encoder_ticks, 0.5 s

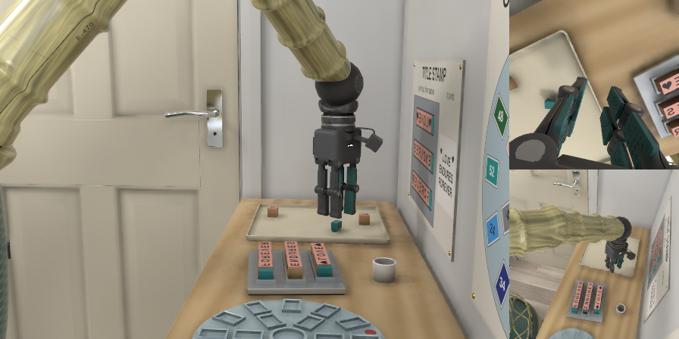R joints 144 10 21 96 -25 -55 101, 774 -125 879, -1 -1 -100, -96 -29 1, 30. Torso joints 419. Camera 148 -1005 1150, 45 87 -18, 89 -46 -1
3681,2160,2291,3135,1759,1418,3194,30,419

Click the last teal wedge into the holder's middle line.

3597,2134,2342,3025,1737,1386,3067,30,419
